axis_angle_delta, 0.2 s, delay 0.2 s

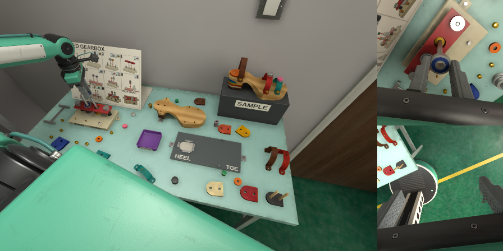R 495 -412 522, 0 0 -100, 0 -100 0, 110. L 429 692 155, 0 0 -100, -74 -67 0, 29. Base. Head 27 52. Camera 121 35 659, 55 28 -79, 46 -89 0

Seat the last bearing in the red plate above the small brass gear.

right position: 0.0 0.0 0.0
left position: 0.1 0.0 -2.1; gripper: 0.1
base: 0.0 0.0 0.0
head: -0.1 0.0
